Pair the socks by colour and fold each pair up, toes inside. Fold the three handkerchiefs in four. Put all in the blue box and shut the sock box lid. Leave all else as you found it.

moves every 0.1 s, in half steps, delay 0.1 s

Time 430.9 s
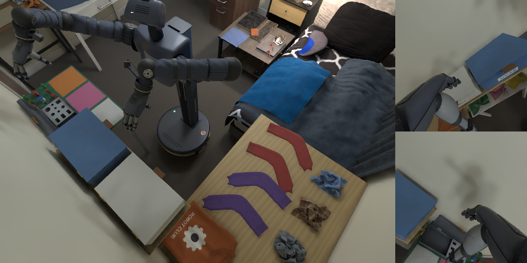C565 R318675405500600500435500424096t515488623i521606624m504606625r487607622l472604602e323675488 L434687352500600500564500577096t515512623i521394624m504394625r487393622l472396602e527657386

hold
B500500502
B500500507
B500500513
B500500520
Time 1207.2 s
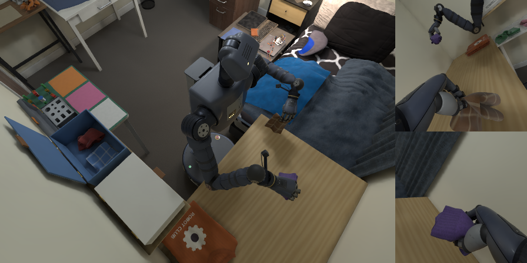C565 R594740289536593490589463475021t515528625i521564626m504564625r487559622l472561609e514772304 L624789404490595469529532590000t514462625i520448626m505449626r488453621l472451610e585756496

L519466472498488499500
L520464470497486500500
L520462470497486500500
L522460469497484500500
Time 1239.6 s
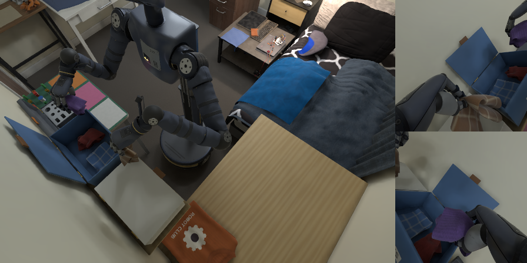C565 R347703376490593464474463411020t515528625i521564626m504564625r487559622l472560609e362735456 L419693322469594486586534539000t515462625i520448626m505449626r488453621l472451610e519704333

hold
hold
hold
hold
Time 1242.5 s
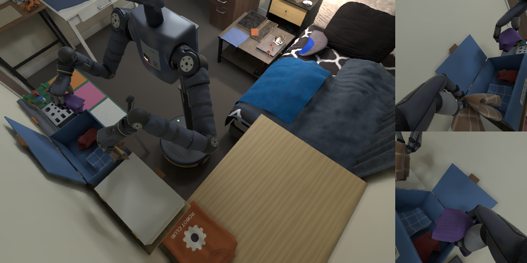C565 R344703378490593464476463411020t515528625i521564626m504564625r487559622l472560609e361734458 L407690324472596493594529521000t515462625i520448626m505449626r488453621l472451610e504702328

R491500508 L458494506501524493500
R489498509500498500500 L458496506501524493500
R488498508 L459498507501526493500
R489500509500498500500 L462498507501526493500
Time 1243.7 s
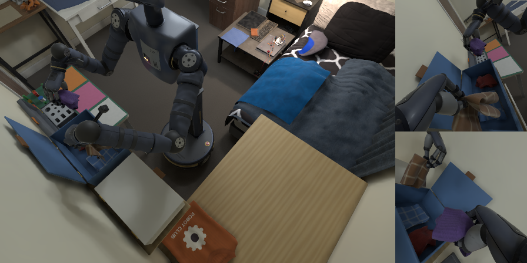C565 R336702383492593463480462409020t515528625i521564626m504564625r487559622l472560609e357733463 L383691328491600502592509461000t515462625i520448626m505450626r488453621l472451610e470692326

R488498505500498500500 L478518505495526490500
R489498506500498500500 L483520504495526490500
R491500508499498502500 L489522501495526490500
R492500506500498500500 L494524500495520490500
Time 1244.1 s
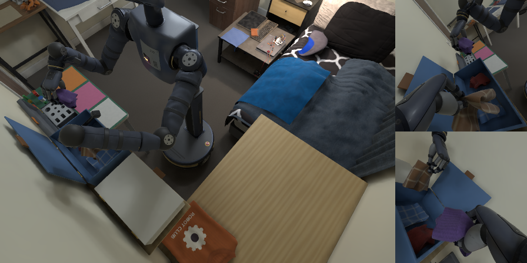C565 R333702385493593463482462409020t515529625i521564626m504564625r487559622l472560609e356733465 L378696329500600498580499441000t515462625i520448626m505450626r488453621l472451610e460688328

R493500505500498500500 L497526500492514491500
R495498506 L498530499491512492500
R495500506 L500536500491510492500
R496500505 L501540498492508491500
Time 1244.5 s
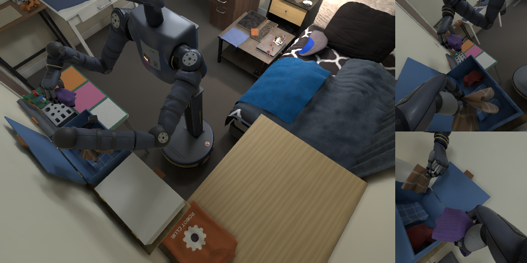C565 R332702386493593463484462409020t515529625i521564626m504564625r487559622l472560609e355732466 L377703329507599492573490432000t515462625i520448626m505450626r488453621l472451610e457688330

R496500505500498500500 L501540498492508491500
R496500505 L503542497492508493500
R496500505 L504540498494508495500
R497500503 L505538497494506495500
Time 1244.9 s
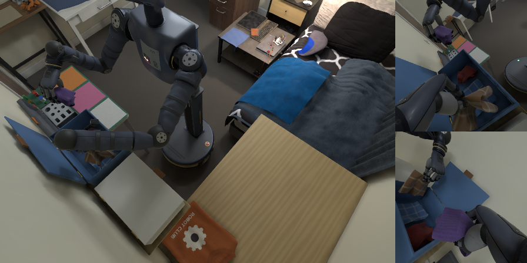C565 R331702387493593463485462409020t515529625i521564626m504564625r487559622l472560609e355732467 L378711328512598487568483429000t515462625i520448626m505450626r488453621l472451610e456690330

R497498503 L505534497494506495500
L505532497495506496500
R499500502 L504526498497504495500
L503514497
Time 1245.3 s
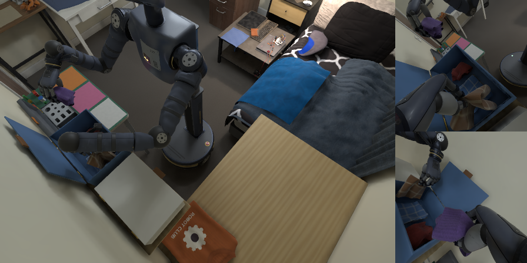C565 R330702387493593463485462409020t515529625i521564626m504564625r487559622l472560609e355732467 L379719327515597482564477427000t516462625i520448626m505450626r488453621l472451610e457693331

L501504498500502500500
hold
L502498501
hold
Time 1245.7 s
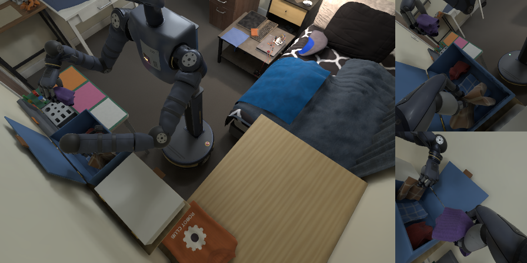C565 R330702387493593463484462409020t515529625i521564626m504564625r487559622l472560609e355732467 L379720327516597482563476426000t516462625i520448626m505450626r488453621l472451610e457693331

hold
hold
hold
hold
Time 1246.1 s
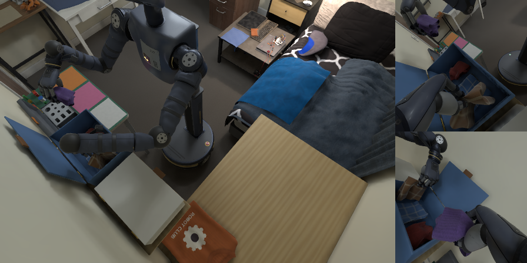C565 R330702387493593463484462409020t515529625i521564626m504564625r487559622l472560609e355732467 L379720327515597482563476426000t516462625i520448626m505450626r488453621l472451610e457693331

hold
hold
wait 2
L500504500498500499500
L501508498495502496500
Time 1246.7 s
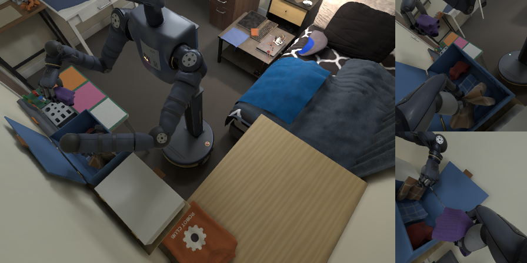C565 R330702387493593463484462409020t515529625i521564626m504564625r487559622l472560609e355732467 L380720327516597481563476426000t516462625i520448626m505450626r488453621l472451610e457693331

L503512497494504495500
L503514497494504495500
L505514497492504493500
L507514495490504494500
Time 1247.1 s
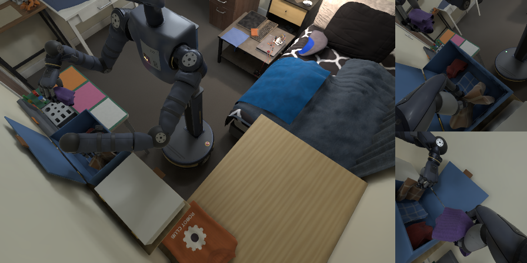C565 R330702387493593463484462409020t515529625i521564626m504564625r487559622l472560609e355732467 L380723326519595477560470426000t516462625i520448626m505450626r488453621l472451610e456693332

L508514494490504494500
L510512495491502492500
L511512494491500492500
L511510494492498493500
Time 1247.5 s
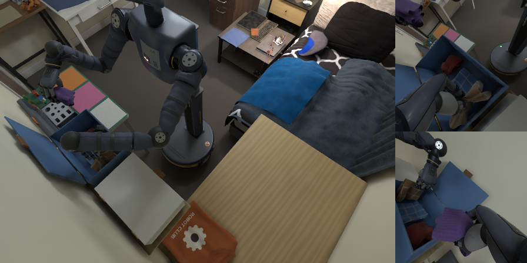C565 R330702387493593463484462409020t515529625i521564626m504564625r487559622l472560609e355732467 L382726324524592469556460427000t516462625i520448626m505450626r488453621l472451610e456693332

L511508494492498493500
L511508494492500493500
L511506494494500495500
L508502497495498496500
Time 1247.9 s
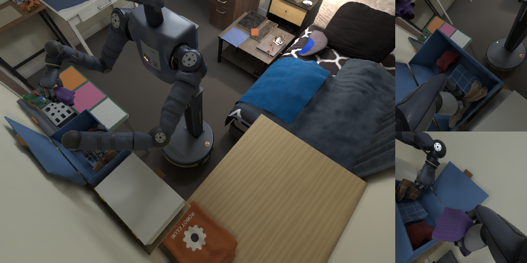C565 R330702387493593463484462409020t515529625i521564626m504564625r487559622l472560609e355732467 L385728322528589464555454430000t516462625i520448626m505450626r488453621l472451610e457693331

L506500500
hold
L500500500
hold
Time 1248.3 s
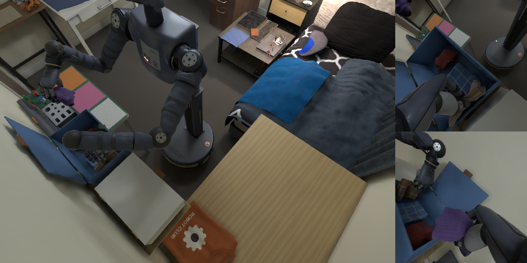C565 R330702387493593463484462409020t515529625i521564626m504564625r487559622l472560609e355732467 L386728322529588463555453431000t516462625i520448626m505450626r488453621l472451610e457693331

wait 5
L499504502
L497508503
L496510505
L495510506
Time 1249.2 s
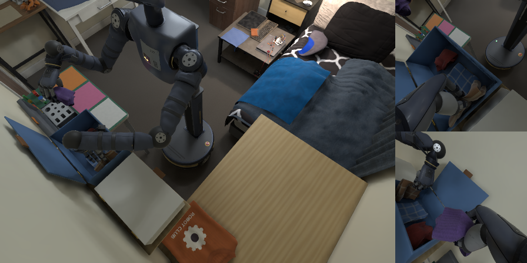C565 R330702387493593463484462409020t515529625i521564626m504564625r487559622l472560609e355732467 L385729322529588463555453431000t516462625i520448626m505450626r488453621l472451610e457693332

L495510506
L493512505500498500500
L492512506
L492510506500498500500
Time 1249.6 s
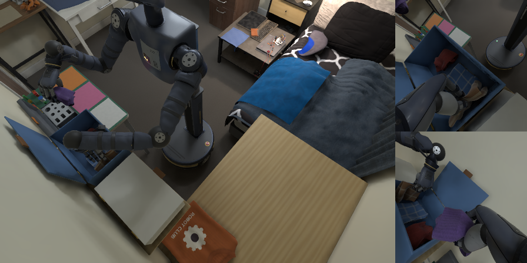C565 R330702387493593463484462409020t515529625i521564626m504564625r487559622l472560609e355732467 L384731324529588464556453431000t516462625i520448626m505450626r488453621l472451610e456694332

L491508508
L488508511499498502500
L487508512
L485506514500498500500
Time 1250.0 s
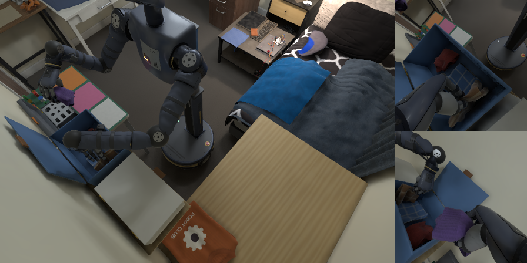C565 R330702387493593463484462409020t515529625i521564626m504564625r487559622l472560609e355732467 L381734326530588464557453432000t516462625i520448626m505450626r488453621l472451610e454695334

L484506513
L483506514500498500500
L483506514
L483506514500498500500
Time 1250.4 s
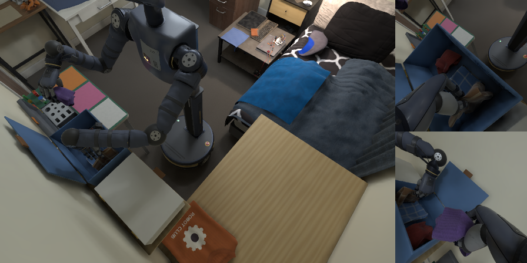C565 R330702387493593463484462409020t515529625i521564626m504564625r487559622l472560609e355732467 L377735329530588464558453433000t516462625i520448626m505450626r488453621l472451610e450696336

L484508515
L484508515500498500500
L483510514500496500500
L484512513
